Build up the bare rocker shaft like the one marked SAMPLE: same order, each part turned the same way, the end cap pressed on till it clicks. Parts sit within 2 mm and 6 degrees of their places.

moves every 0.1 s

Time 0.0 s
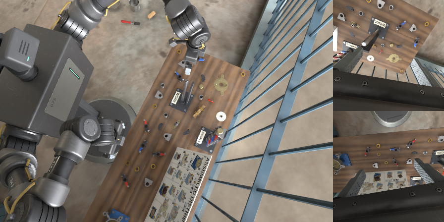C575 R457724274500600500528500596110e434635218 L532724361500600500528500596110e489645406

L500500500500500500460
L497500492500507501460
L492501480501518502460
L487504468502529502467
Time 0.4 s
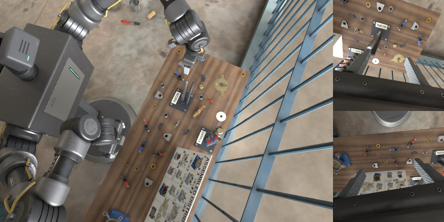C575 R457724274500600500528500596110e434635218 L530725356498600501545500590070e490644403

L484508459502538503500
L483513457503543503500e501497458
L484519459503545502500e500498456
L485525463503544502500
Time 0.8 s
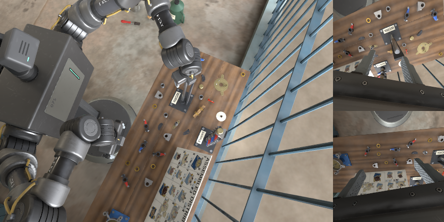C575 R457724274500600500528500596110e434635218 L523731338497600507589500545058e491643385

L487530467504544502500
L489537471504544501500e507518464
L490542473504545500500e508523468
L491545475504544499500e508527471
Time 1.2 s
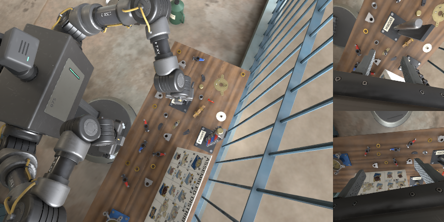C575 R457724274500600500528500596110e434635218 L519748326503599514598500481058e493650369

L490546475503544498500e506527470
L490547474503544498500e505529471
L490546474503544497500e505532473
L490546473503545497500
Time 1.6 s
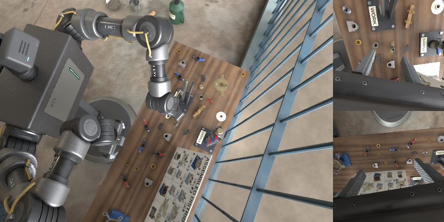C575 R457724274500600500528500596110e434635218 L515768314515598513566500425058e496663356

L490545472502544496500
L489545471501545496500e502535479
L489544470500544496500e507544490
L490543471499543495500e508548496
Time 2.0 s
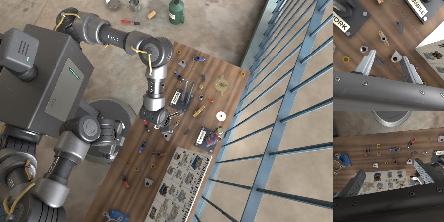C575 R457724274500600500528500596110e434635218 L510788301526597502505500400058e497678347

L490542472499542495500e507549500
L492534476499535496500e504539500
L494526482499527497500e501524498
L497515489499516498500
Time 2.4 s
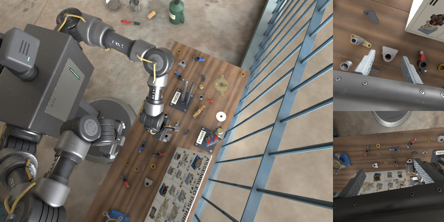C575 R457724274500600500528500596110e434635218 L507801292528595488459501409058e498694346

L499506496499506499500
L499501500499501500500
hold
hold
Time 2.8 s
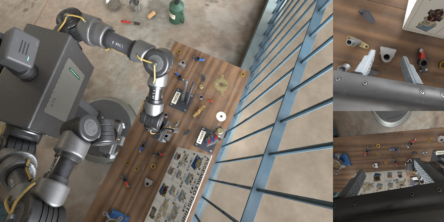C575 R457724274500600500528500596110e434635218 L507802292528595487456500410058e498695346

hold
L499511500e502513503
L499522501e502526505
L499525502500500501500e501527505
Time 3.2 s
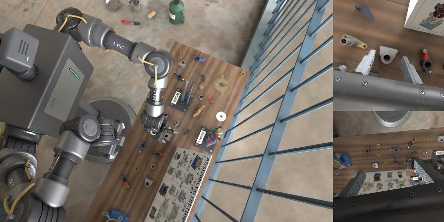C575 R457724274500600500528500596110e434635218 L506808292528595487457500410058e499701347

L500521502e499519501
L500513500
L499507500500500499460
L501502500500500499460
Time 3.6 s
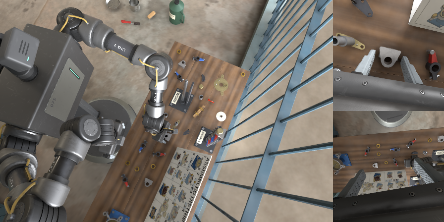C575 R457724274500600500528500596110e434635218 L506813292528595487457500410058e498706347

L501501500500500500460
L501500500500500500460
L500500500500500500490
L500500500500500500490
L500500500500500500490
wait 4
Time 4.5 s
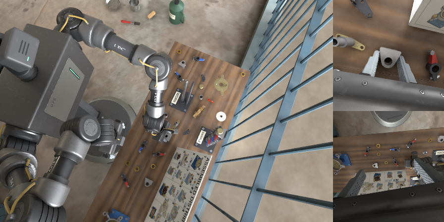C575 R457724274500600500528500596110e434635218 L507813292528595486456500410040e498707347

L500486500
L501470501
L506457505500498500500
L510451510500495501500
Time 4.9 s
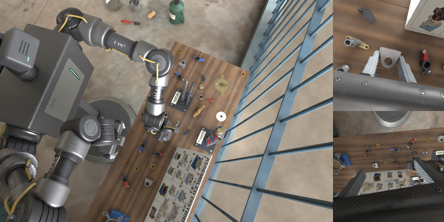C575 R457724274500600500528500596110e434635218 L507802293528595487457500409040e500698349

L516445514500492500500
L520442517501491500500e503454519
L521440519501491500500e500451520
L521438519500490500500
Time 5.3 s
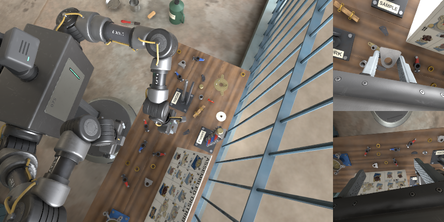C575 R457724274500600500528500596110e434635218 L515778300529595490469500405040e501680358

L520439518500490500500
L521440518501490500500
L521441518501490500500
L521441518500491500500
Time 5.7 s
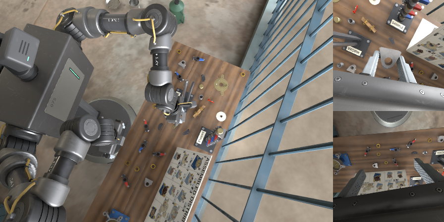C575 R457724274500600500528500596110e434635218 L524752308531595495483500401040e499663367

L520443517500491500500e485460514
L518446517500491500500e481459509
L514457513500493500500e484470505
L510471509500495500500
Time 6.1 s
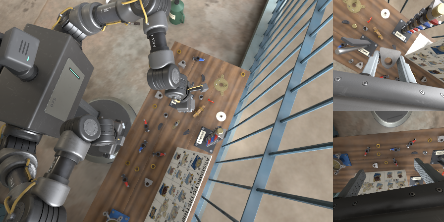C575 R457724274500600500528500596110e434635218 L531730315531595498495500400040e493648372

L506484504
hold
hold
hold
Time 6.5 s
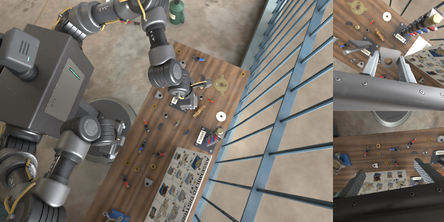C575 R457724274500600500528500596110e434635218 L533726316531595499497500400040e491646373

hold
B500500496
B500500489
B500500480
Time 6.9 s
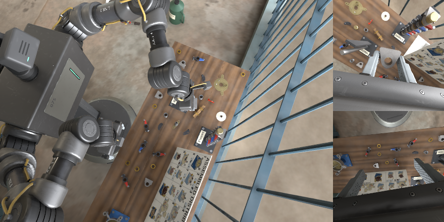C575 R456724273500600500530500595110e432635218 L532726313531595498495499400040e492646371

R499500499 B500500471
B500500463
L499499498 B500500457
R499500499 B500500451
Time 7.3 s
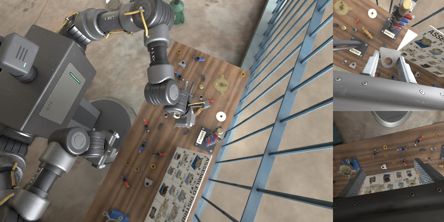C575 R449724264500600500541500591110e420635213 L529726295530595495484500401040e496646359

B500500443
B500500437
L499500499 B500500432
B500500427
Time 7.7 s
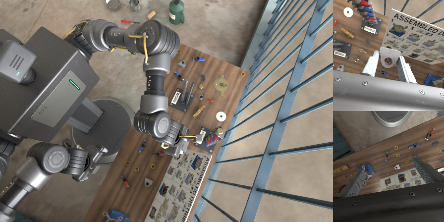C575 R435724251500600500558500582110e398635207 L520726266529595489465500406040e499646337

B500500423
R499499500 L499499500 B500500421
B500500419
L499499500 B500500417
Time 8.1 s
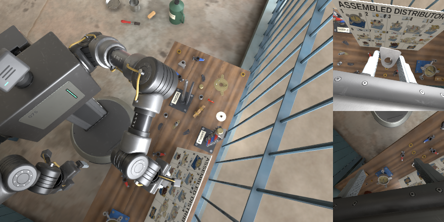C575 R415724240500600500575500566110e369635205 L501726234525595483444500417040e497646308

B500500415
R499500500 B500500415
B500500416
B500500418
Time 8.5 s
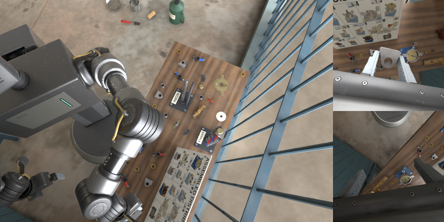C575 R391724233500600500589500545110e338635211 L473726206520595477425500434040e488646278

B500500422
B500500425
B500500429
B500500433
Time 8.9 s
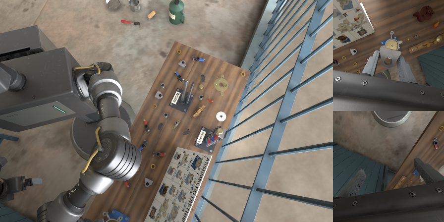C575 R370724232500600500597500524110e312635223 L443726188515595473412500452040e474646255

B500500439
L501500501 B500500445
B500500452
B500500460
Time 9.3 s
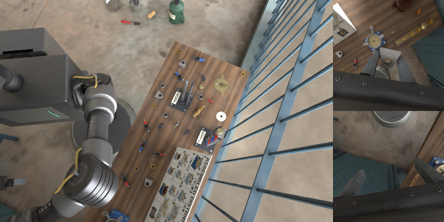C575 R354724235500600500600500508110e295635236 L420726179510595471406500466040e460646240

R502500500 B500500467
B500500474
L501499500 B500500482
L502499501 B500500490
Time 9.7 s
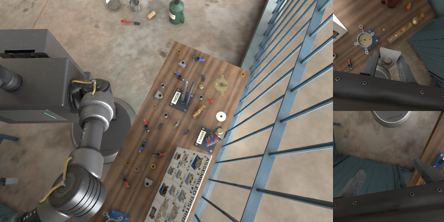C575 R348724237500600500600500501110e288635242 L410726177508595470404500473040e453646233

B498500497
L502500500 B491500500
R502499501 B481500501
L500498503 B470500501
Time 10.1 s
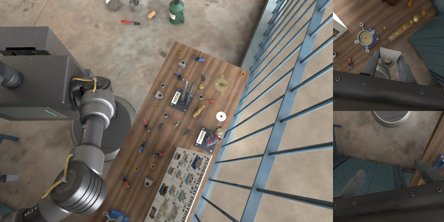C575 R348724241500600501600500501110e288635247 L410727181508595471404500473040e452646237

B461500500
B452500500
B446500500
R500500501 B440500500
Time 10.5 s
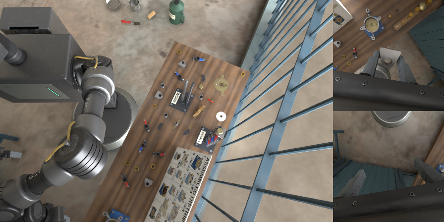C575 R348724263500600500600500501110e288635267 L410726203508595470404500473040e452646256

B436500499
B432500499
B431500500
B431500500
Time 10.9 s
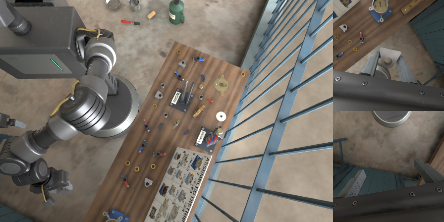C575 R347724293500600500600500501110e287635295 L409726233508595470404500473040e452646285

B432500500
B436500499
B442500499
B449500500
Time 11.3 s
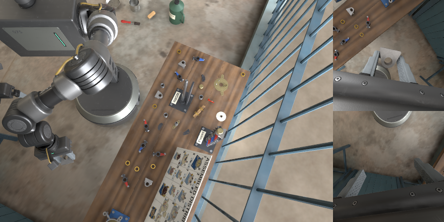C575 R347724320500600500600500501110e287635323 L409726260508595470404500474040e451646312

B456500500
B464500500
B474500500
B484500500
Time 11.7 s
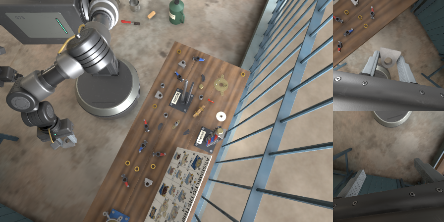C575 R347724334500600500600500501110e287635339 L409726274508595470404500474040e451646328

B494500501
B499500506
B501500516
B500500527
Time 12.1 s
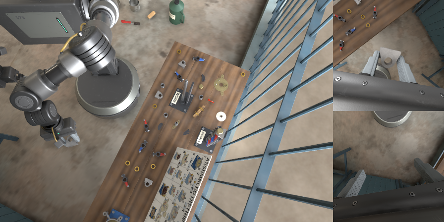C575 R349724333500600500600500504110e289635339 L413726274509595471404500471040e453646331

L503499502 B500500538
B500500547
B500500557
R501500499 B500500563
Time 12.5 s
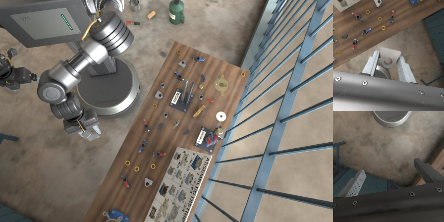C575 R364724330500600500598500519110e301635328 L436726282513595472410500457040e466646343

R501500499 L501500500 B500500570
B500500575
B500500578
B500500580
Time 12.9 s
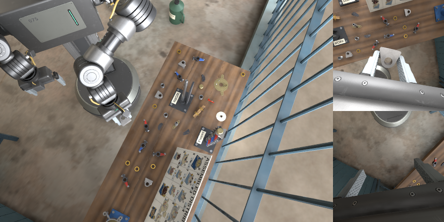C575 R386724330500600500592500540110e325635313 L467726299519595476422500438040e482646364

R500500501 B500500581
B500500580
B500500577
B500500572
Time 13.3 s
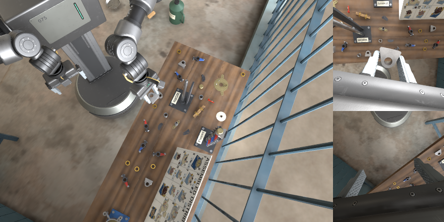C575 R408724335500600500580500560110e353635305 L494726324524595481439500421040e494646391

B500500568
B500500561
B500500553
B500500544
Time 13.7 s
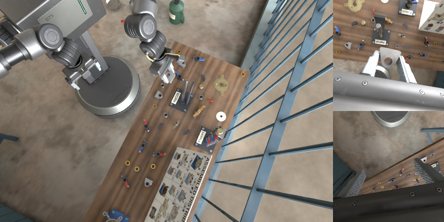C575 R424724342500600500568500573110e376635302 L510726346527595485453499412040e498646413

L499500499 B500500534
R498500499 B500500523
L498499498 B500500513
L498499498
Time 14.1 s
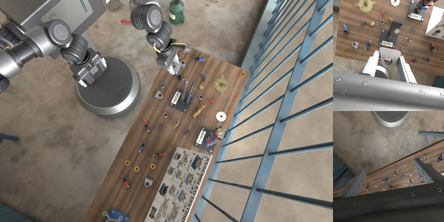C575 R429724345500600500563500577110e385635302 L514726354528595487459499409040e499646422

hold
hold
hold
hold
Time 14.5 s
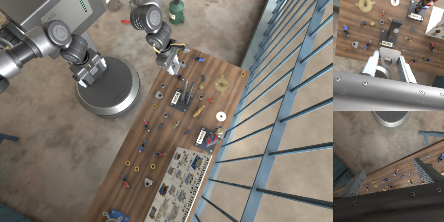C575 R428724345500600500563500577110e385635302 L514726354528595487459500409040e498646422

R504510488502509502460
R509521474505519505460
R515531461508527506460
R518537453510532506460
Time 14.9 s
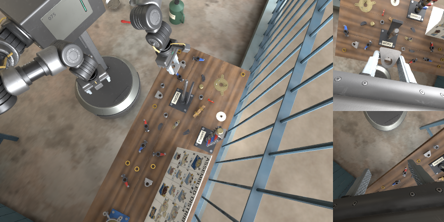C575 R433734333494599510584500555077e386644295 L514726354528595487459500409040e499646422

R519541449512536506460
R519540450512536504471
R519540451512536502500
R519540450512536501500
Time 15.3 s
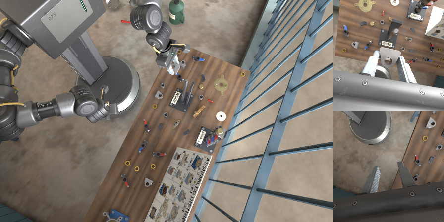C575 R442751311498595531600500505041e383664283 L514726354528595487459500409040e499646422

R520540450512536499500
R520541449512537497500
R520540449512537495500
R521540448511537493500
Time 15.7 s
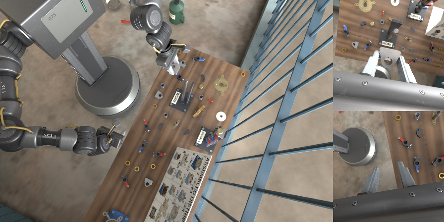C575 R450769290522588543588501453041e377684275 L514726353528595487459500409040e499646422

R521538449510536491500
R521538449509536490500
R522539448508537489500
R522539448506537488500
